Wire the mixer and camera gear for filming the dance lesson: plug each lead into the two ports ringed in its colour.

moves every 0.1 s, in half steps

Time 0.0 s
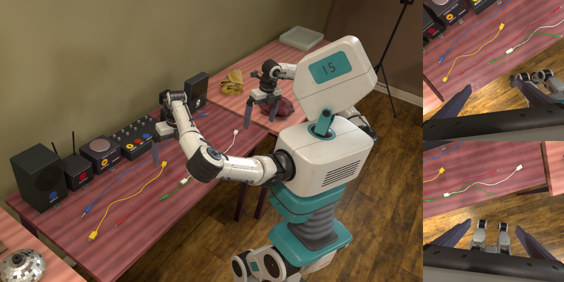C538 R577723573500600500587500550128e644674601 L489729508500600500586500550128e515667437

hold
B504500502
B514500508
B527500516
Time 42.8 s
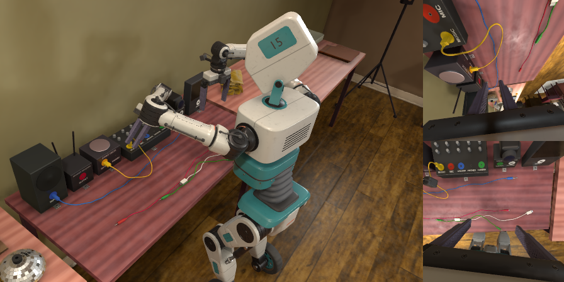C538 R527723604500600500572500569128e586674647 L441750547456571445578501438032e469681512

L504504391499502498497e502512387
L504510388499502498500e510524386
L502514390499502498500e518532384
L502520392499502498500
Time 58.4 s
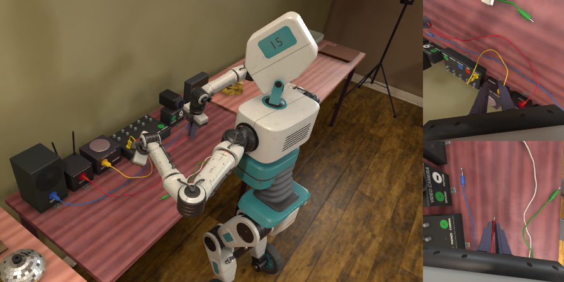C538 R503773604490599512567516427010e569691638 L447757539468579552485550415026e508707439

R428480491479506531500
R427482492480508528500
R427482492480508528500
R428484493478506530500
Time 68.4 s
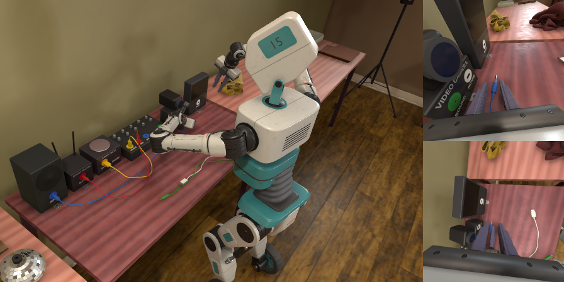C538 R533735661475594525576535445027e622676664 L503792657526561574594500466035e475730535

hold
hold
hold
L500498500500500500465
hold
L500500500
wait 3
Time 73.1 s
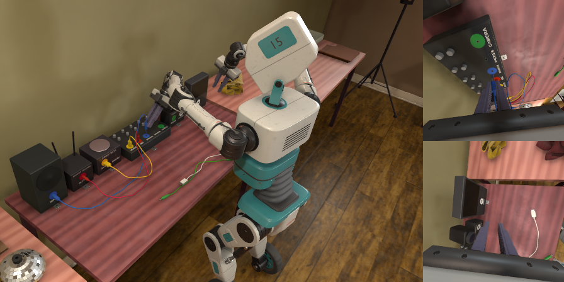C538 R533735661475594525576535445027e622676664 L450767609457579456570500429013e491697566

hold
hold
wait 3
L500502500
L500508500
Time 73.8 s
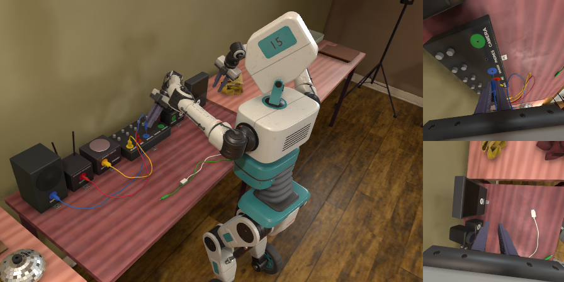C538 R533735661475594525576535445027e622676664 L450767609457579457571500429013e491697566

L500512500
L500512500
L500512500
L500512500
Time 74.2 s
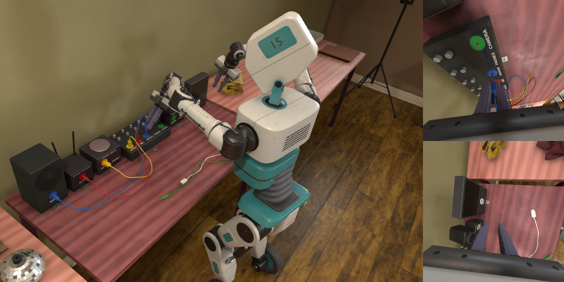C538 R533735661475594525576535445027e622676664 L450770609457579457571500429013e491699566

L500510500
L502510499
L502510499
L500512500
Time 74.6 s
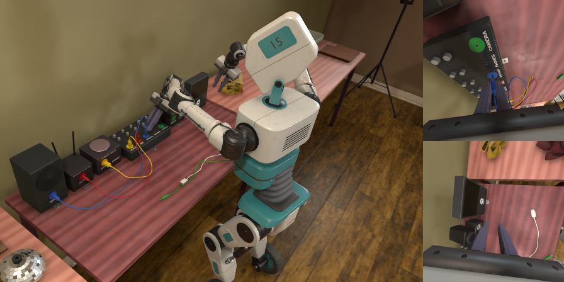C538 R533735661475594525576535445027e622676664 L450772609457579457570500429013e491700566

L500512500
L500512500
L500512500
L500512500e504502505
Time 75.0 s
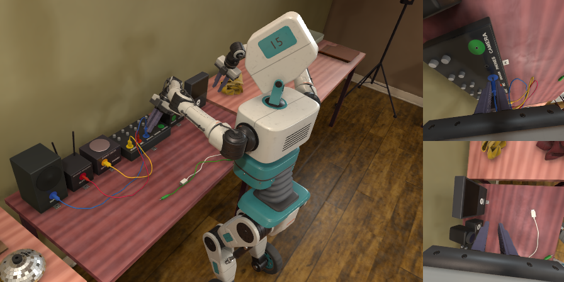C538 R533735661475594525576535445027e622676664 L450774609456579457570500429013e491702566

L500512500e504500505
L503512500502500499500
L503516500
L503518500502500496500
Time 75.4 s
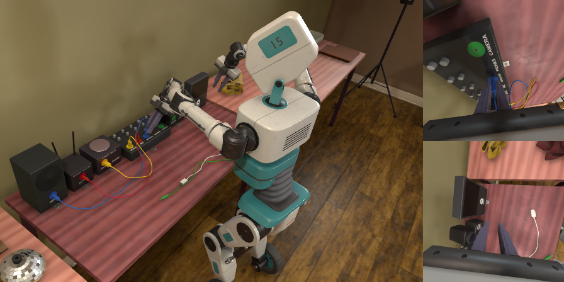C538 R533735661475593525576535445027e622676664 L450776609456579457570500429013e492702567

L503518500
L504518499502500493500
L506520500
L506520500
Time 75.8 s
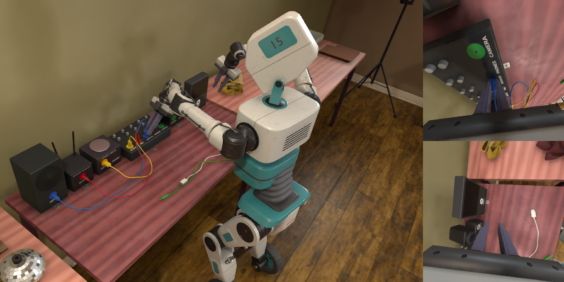C538 R533735661475593525576535445027e622676664 L450778609457579457570500429013e492703567

L507522499502500493500
L507528499
L507532499
L507536499
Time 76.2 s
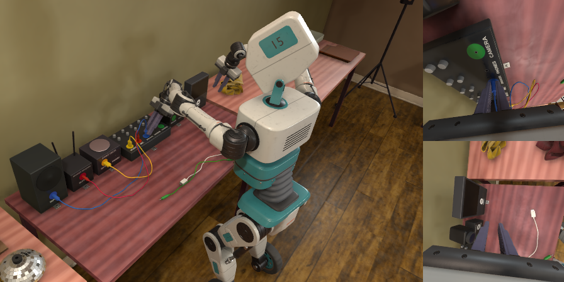C538 R534734661475593526576535445027e622676664 L450778609456579457570500429013e492704567

hold
hold
L506526500502500493500
L503516500502500496500
L500506500502500499500
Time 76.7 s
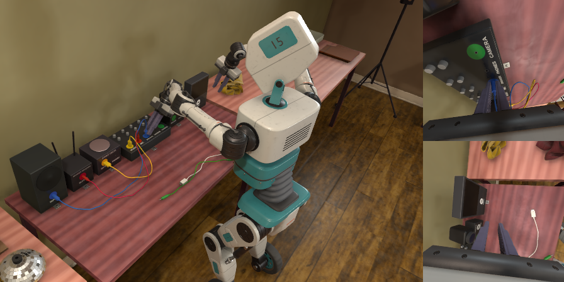C538 R533735661475594525576535445027e622676664 L450778609456578456570500429013e493704568

L500498500
L500496500500500500500
hold
hold
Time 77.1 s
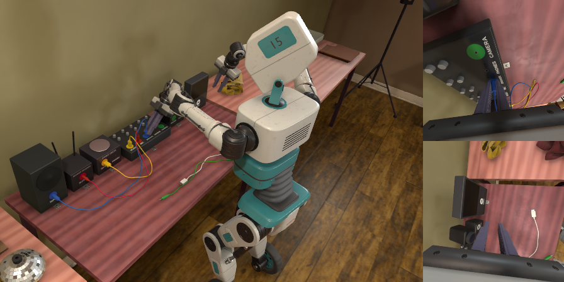C538 R533735661475594525576535445027e622676664 L450778609456579456570500429013e492704567

hold
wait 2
L500496500500500500516
L500498500
hold
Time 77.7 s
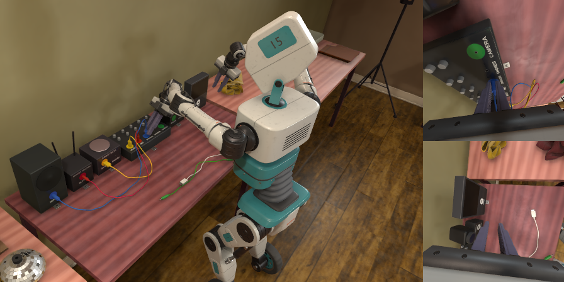C538 R533735661475594525576535445027e622676664 L450778609456579457570500429013e492704567

hold
L500502500
hold
hold
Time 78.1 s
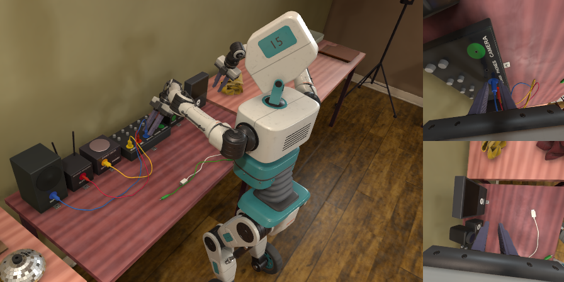C538 R533735661475594525576535445027e622676664 L450778609456579456570500429029e492704567

L501498502
L507490505
L515480511502500499500
L536470514505502490500
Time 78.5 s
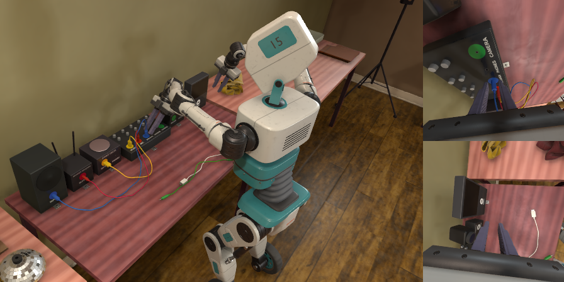C538 R533735661475594525576535445027e622676664 L451775610456579457570500429029e493703568

L559464513507504481500
L575470504510504472500e473458468
L587480493512506468500e465460459
L590488488514506467500e461470452
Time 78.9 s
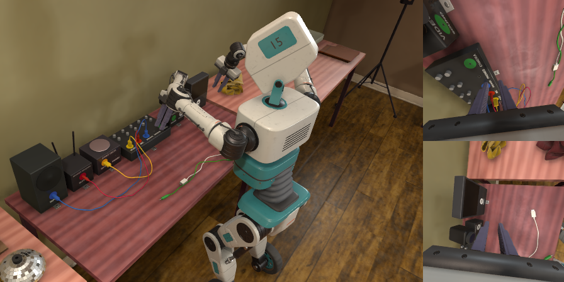C538 R533735661475594525576535445027e622676664 L464770611468587463568494426029e487694561

L592494487515506468500
L592498484515506468500
L593500483515508466500
L593502483515508466500
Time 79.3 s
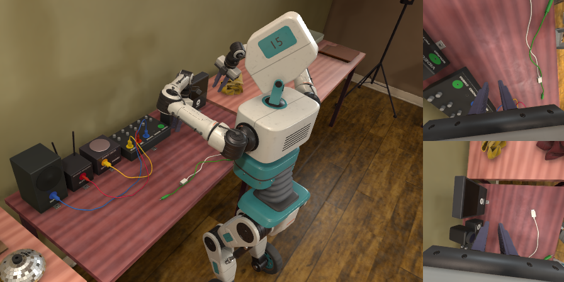C538 R533735661475594525576535445027e622676664 L487768608490597477560487421029e479692550

L592502481517506467500e472510455
L592504481517506467500e474512454
L591504482518508469500
L589508481518508469500
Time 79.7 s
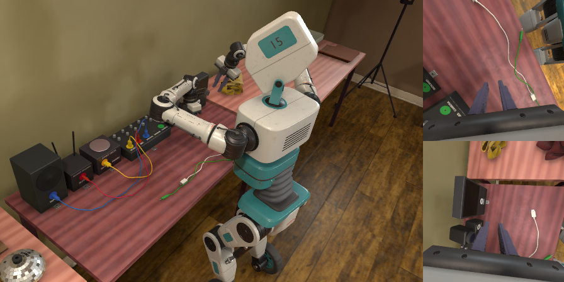C538 R533735661475594525576535445027e622676664 L507768604512599490551485416029e473695540

L591508480518508469500
L589508481519508470500
L589510481519508470497e485530458
L591512480519508470500
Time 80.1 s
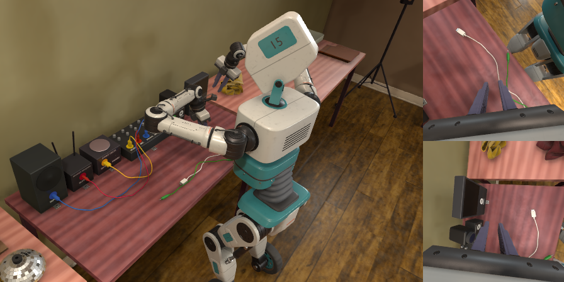C538 R533735661475594525576535445027e622676664 L527770599534594503543487411029e469702531

L591514480519506470500
L588516479522506470500
L585520479523506472500
L582526482522506473500
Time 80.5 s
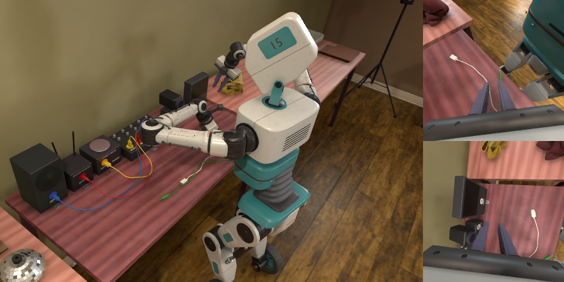C538 R533735661475594525576535445027e622677664 L547774595553583515536494407026e467712523

L573532484520506475500
L552532487516504481500e506542476
L528526492511502488500e505524485
L510514496e502514490
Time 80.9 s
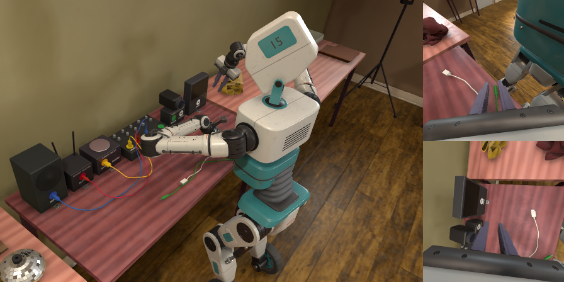C538 R533735661475593525576535445027e622676664 L558780592565572523533500406026e468721518

L502506499e500504497
hold
hold
hold
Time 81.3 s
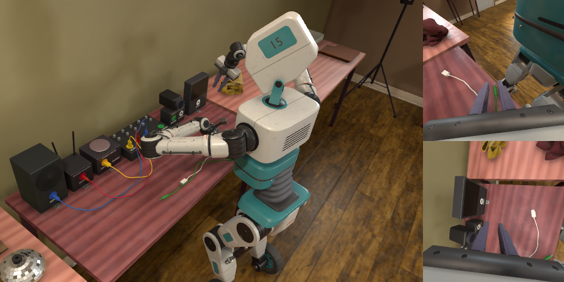C538 R533735661475594525576535445027e622676664 L559781592566572523533500406026e468722518

L500516500500502500500
L500534500500504500500
L502544499
L502546499500502500500
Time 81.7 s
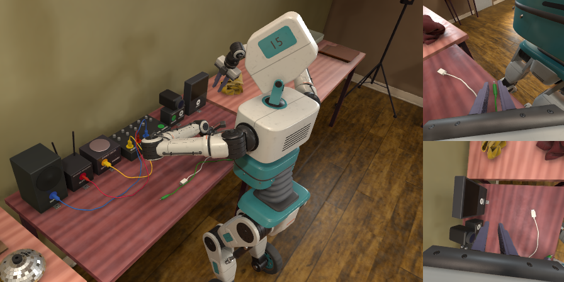C538 R533735661475594525576535445027e622676664 L559787592566572522531500405026e469725518

L502536499
L498520501
L498508501
hold
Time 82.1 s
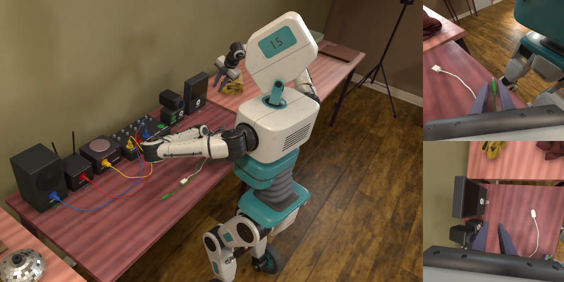C538 R533735661475594525576535445027e622676664 L559792592566572521530500405026e470728518

hold
hold
L500500500500500500474
hold
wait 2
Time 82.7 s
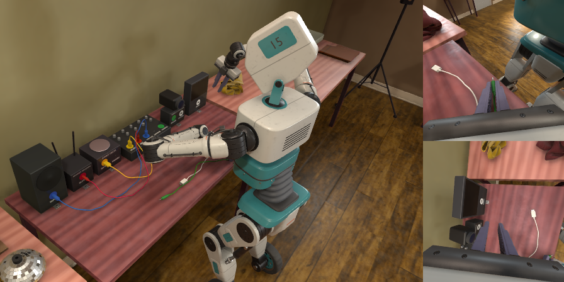C538 R533735661475594525576535445027e622676664 L559792592566572521530500405011e470728518

hold
hold
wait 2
L500484500498498501500
L498468501497496503500
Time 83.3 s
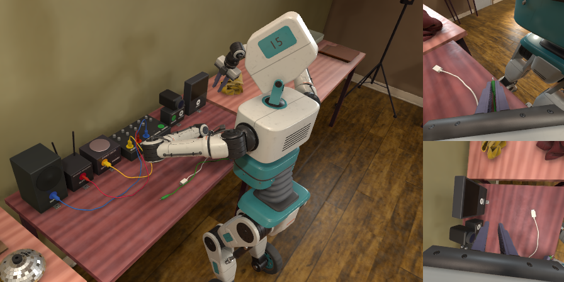C538 R533735661475594525576535445027e622676664 L559790592565573521532500405011e470727519

L490460506491488505500
L482460513485480507500
L474468519485474510500
L468478525484472512500e497458527
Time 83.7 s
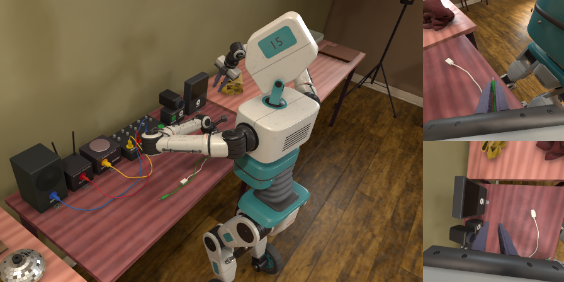C538 R533735661475594525576535445027e622676664 L554782595557579524547493412011e469720521

L465484527484470512500e498460528
L464490529485468513500e500472524
L464492529486468512500e503476524
L462492530488468510500
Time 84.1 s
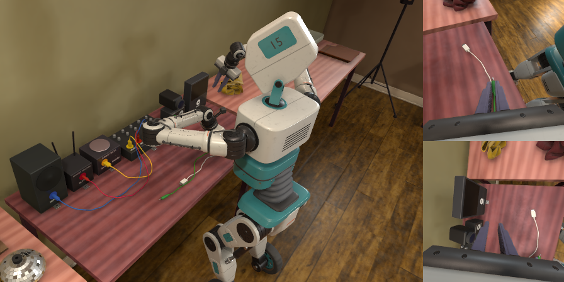C538 R533735661475594525576535445027e622676664 L546780601543586526567489427011e468713527

L462494530489466512500
L462496530489466512500
L462496530492466512500
L462496530494464511500
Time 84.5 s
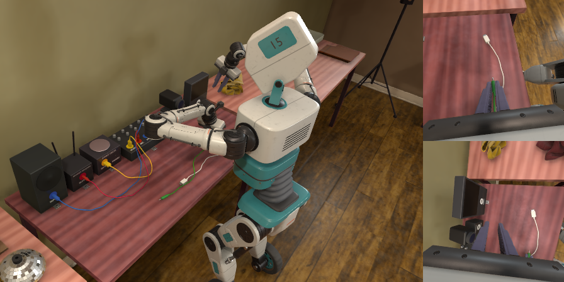C538 R533735661475594525576535445027e622676664 L538779608528591529584491447011e469709532

L463498527495464510500
L463498527495464510500
L462498530496464511500
L462498530499464511500
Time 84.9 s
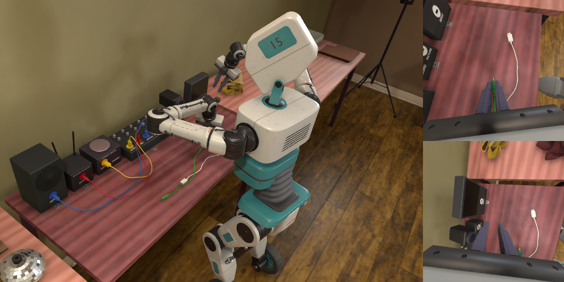C538 R533735661475594525576535445027e622676664 L530779614512594532596497473011e471706537

L462500530501464510500
L462500530502466509500
L462498530502466509500e511486525
L463498527504464507500
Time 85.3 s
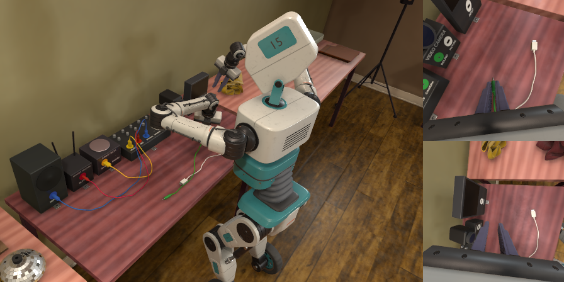C538 R533735661475594525576535445027e622676664 L522779620499594534600503496011e473704542

L464498529505464509500
L462502530508464509500
L461502528508464509500
L461500528509466508500
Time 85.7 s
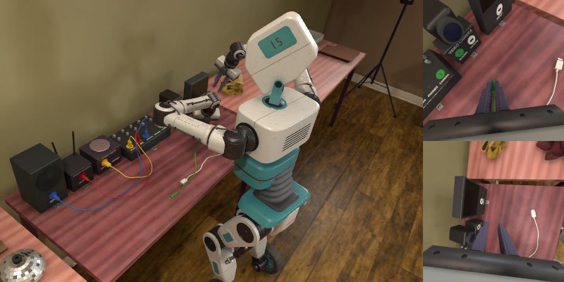C538 R533735661475594525576535445027e622676664 L513779627481591536596509527011e476705547

L462500530512466508500
L464500529512466508500
L463500527513466509500
L464502529515468508500
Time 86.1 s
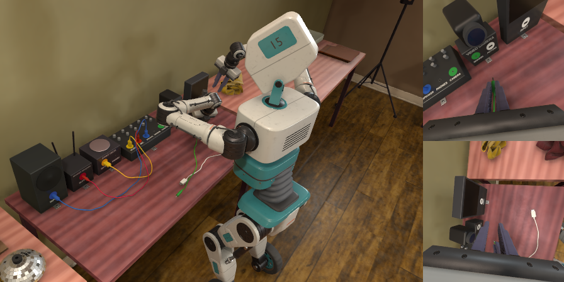C538 R533735661475594525576535445027e622676664 L505779634466586538585511552011e479707552

L462502530517468507500e513510518
L461500528518468508500e514504519
L463500527519470507500
L463500527519472507500
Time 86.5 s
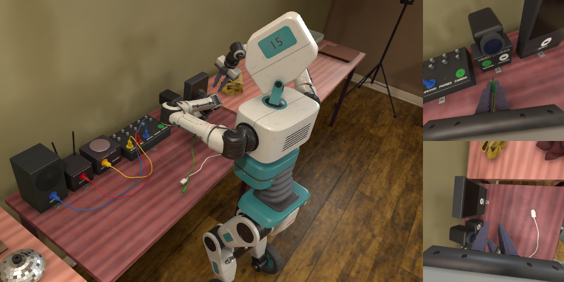C538 R533735661475594525576535445027e622676664 L496779640452579539570506572011e482709556

L463502527519472507500
L464502526519476507500
L473500521512486505500
L482500513505494503500
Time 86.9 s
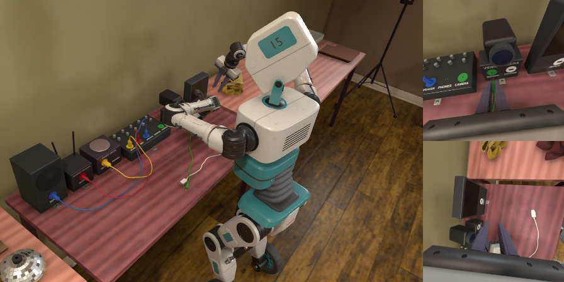C538 R533735661475594525576535445027e622676664 L489779645443572540558501581011e485713559

L492498507503498500500
hold
L500500500
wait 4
L498500501
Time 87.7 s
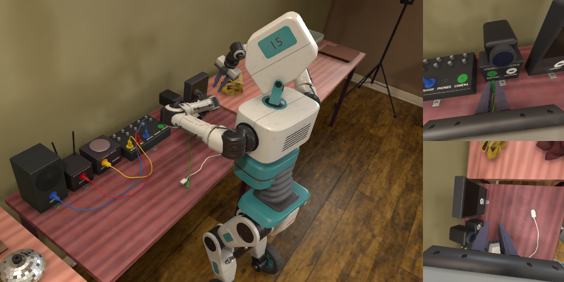C538 R533735661475594525576535445027e622676664 L489779646443572540558500582011e485713559

L493500504
L491500505
L491502505
L490500506
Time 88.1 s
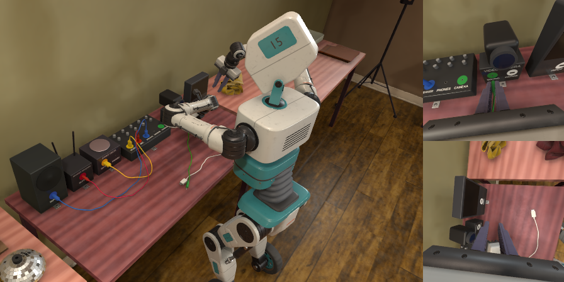C538 R533735661475594525576535445027e622676664 L487779646443572540558500582011e485713559

L490500506
L490500506
L491500505
L492500507
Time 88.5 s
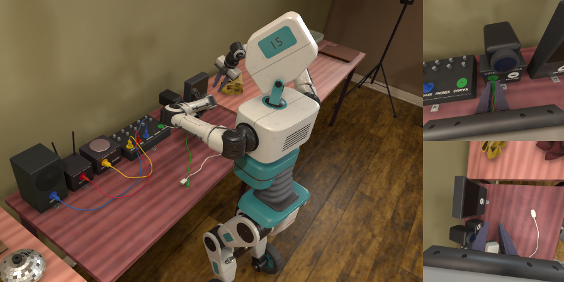C538 R533735661475594525576535445027e622676664 L485780648443572540558500582011e485713559

L490498506
L488498508e502492506
L487496506501498502500
L485496505503498503500
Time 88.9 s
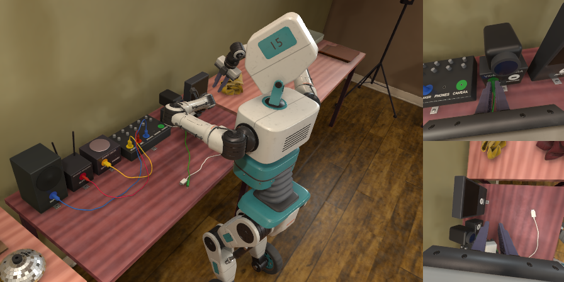C538 R533735661475594525576535445027e622677664 L484780649443572540557500582011e485712559

L482494507502498506500
L481494506502498506500
L478492506
L474492507505498506500
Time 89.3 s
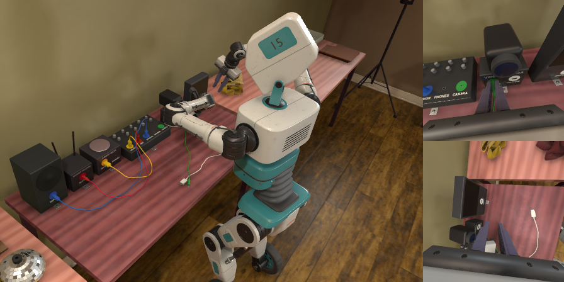C538 R533735661475593525576535445027e622677664 L483780649443572540557500582011e485712559

hold
hold
L481494506502498506500
L487496503501498504500
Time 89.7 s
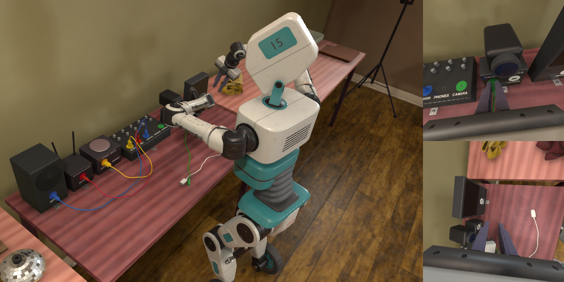C538 R533735661475594525576535445027e622677664 L483780649443572540557500582011e485713559

L496498501501500502500
L500500500
L502500499500500500500
hold
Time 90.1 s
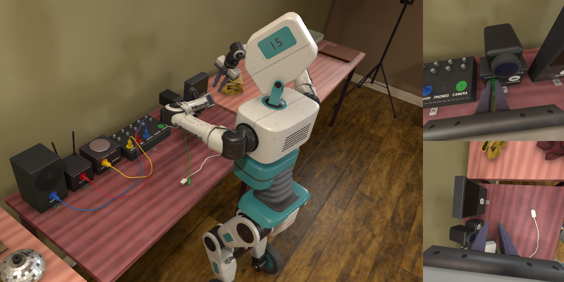C538 R533735661475594525576535445027e622677664 L483780649444572540557500582011e485713559

hold
hold
hold
L500500500500500500516
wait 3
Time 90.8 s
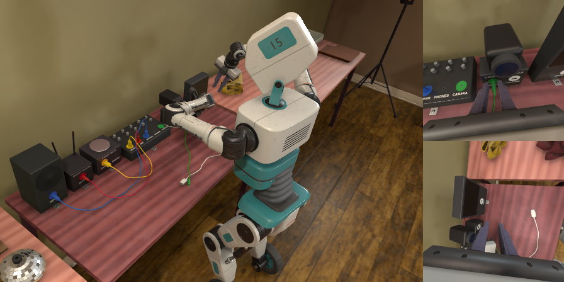C538 R533735661475594525576535445027e622677664 L483780649443572540557500582027e485713559

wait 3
L501498502
L507490496
L512480487
L515464466497500497500
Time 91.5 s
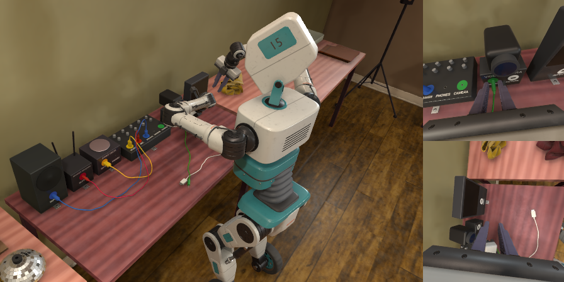C538 R533735661475594525576535445027e622677664 L484777648443572540557500582027e484712559

R499500496 L517452446496500495500e471466467
R496506477496496498500 L504448428495500494500e462458453
R490514455490492495500e479500497 L490452418492500491500
R483522428485488492500 L482454412492500491500
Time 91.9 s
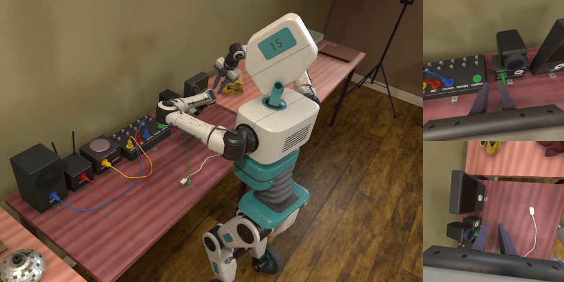C538 R532736656476595521578532446027e620677663 L486767634447576538558500581027e477704549

R478526405481484493500 L478456411494498490500
R479532396478482493500 L474462409492498491500
R479532399478484493500 L472460410492500491500
R476532399478484493500 L472460410492500491500
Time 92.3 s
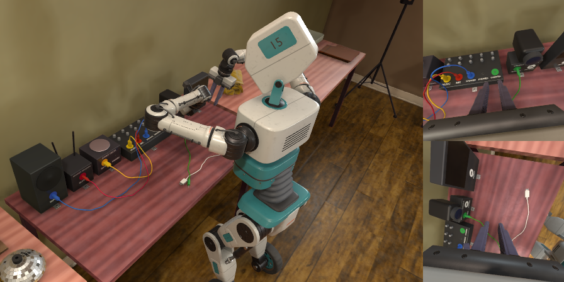C538 R527743635480598504586519453027e609679662 L480757614453581534558499581027e469699530

R478532398476482494500 L470462410492498491500
R478532398476482497500e450524488 L470464410492498491500
R479532399476482497500e451526487 L470464410492500491500
R478532398476482497500e450534485 L470464410492500491500
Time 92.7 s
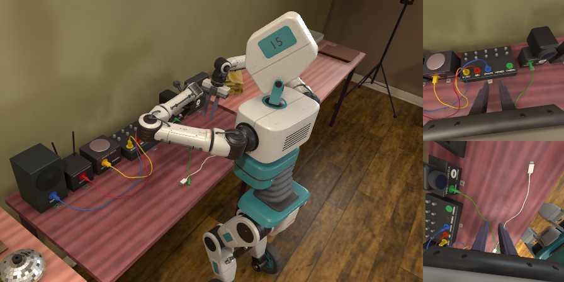C538 R522750612485598484592508462027e598684659 L474749595458586530558499582027e466695509

R478534398476482497500e450538482 L470464410492500491500
R479534399476484500500 L468464411492498491500
R479534399476484500500 L468464411492498491500
R479536399476484500500 L469466413492500491500
